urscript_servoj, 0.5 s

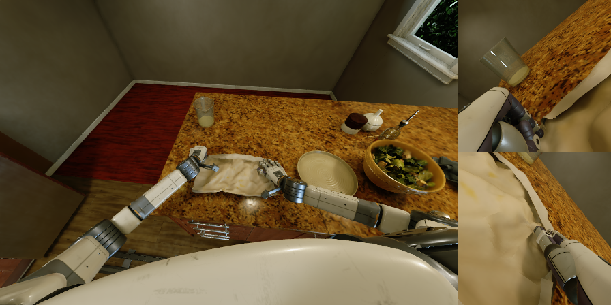R joints 6 57 -51 114 -7 -49 66, 433 -265 905, 15 -8 -99, 98 12 14, 28, tips 55 104 74, 27 144 97, 4 150 106, -18 145 97, -40 123 85. L joints 28 21 -56 87 -6 -46 52, 601 43 932, 30 -8 -95, -92 23 -31, 0, tips 21 -44 80, 17 -48 124, 6 -44 74, -10 -40 66, -22 -39 59. Torso joints 894. Base. Head -9 53. Camera 123 -12 1597, 59 -9 -80, -16 -99 0
servoj([0.1022, 0.9892, -0.8951, 1.9946, -0.1175, -0.8586, 1.1537]) # right
rq_move(181) # right
set_thumb([0.055, 0.104, 0.074]) # right
set_index([0.027, 0.144, 0.097]) # right
set_middle([0.004, 0.150, 0.106]) # right
set_ring([-0.018, 0.145, 0.097]) # right
set_little([-0.040, 0.123, 0.085]) # right
servoj([0.4852, 0.3604, -0.9695, 1.5181, -0.1114, -0.8004, 0.9123]) # left
rq_move(255) # left
set_thumb([0.021, -0.044, 0.080]) # left
set_index([0.017, -0.048, 0.124]) # left
set_middle([0.006, -0.044, 0.074]) # left
set_ring([-0.010, -0.040, 0.066]) # left
set_little([-0.022, -0.039, 0.059]) # left
set_torso([0.894])
set_base([0.000, 0.000, 0.0000])
set_head([-0.1587, 0.9261])

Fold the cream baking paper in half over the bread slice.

servoj([0.1097, 0.9678, -0.9192, 1.9467, -0.1468, -0.8322, 1.1750]) # right
set_thumb([0.056, 0.104, 0.075]) # right
set_index([0.027, 0.143, 0.096]) # right
set_middle([0.004, 0.154, 0.100]) # right
servoj([0.4853, 0.3574, -0.9708, 1.5080, -0.1116, -0.7962, 0.9124]) # left
set_index([0.017, -0.048, 0.125]) # left
set_middle([0.006, -0.043, 0.075]) # left
set_base([0.000, 0.000, 0.0003])
set_head([-0.1608, 0.9261])
